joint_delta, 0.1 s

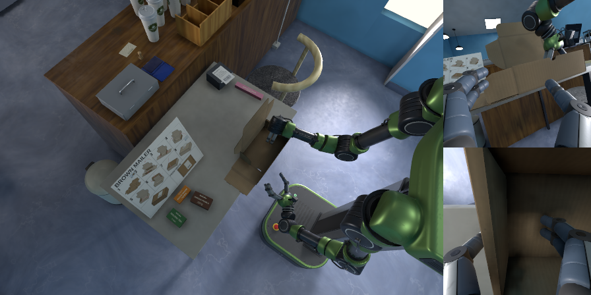R joints -17 6 93 -40 -105 -87, 485 -167 799, -2 1 -100, -8 100 1, 77, tips 0 -48 146, 12 46 146, -12 46 146. L joints -5 -27 76 117 -67 -77, 344 68 823, 87 -37 34, -25 -91 -33, 95, tips 0 57 145, 12 -55 147, -12 -56 147. Torso joints 634. Base. Camera 389 567 2170, 19 -34 -92, -82 -57 4

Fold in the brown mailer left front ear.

R489504472483503518506t500500500i500506501m500505502 L538513519419473631501t500500500i500500500m500500500 T499 B500500500
